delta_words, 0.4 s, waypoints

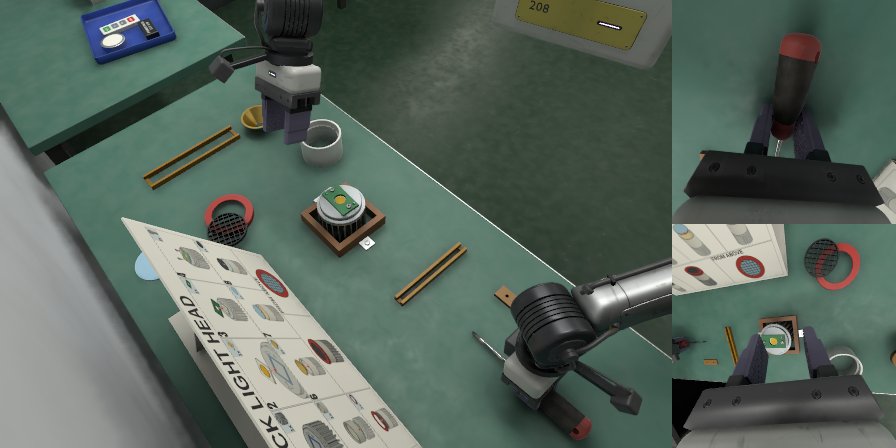R -115 497 530, -18 91 -38, -66 18 73, 46. L 241 699 185, 13 98 -16, -77 0 -64, 28. Base. Camera 1537, -6 82 57, 100 7 0

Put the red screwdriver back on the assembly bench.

R right 0 tipaway 0 L right 0 tipaway 0 open 15 B500500500
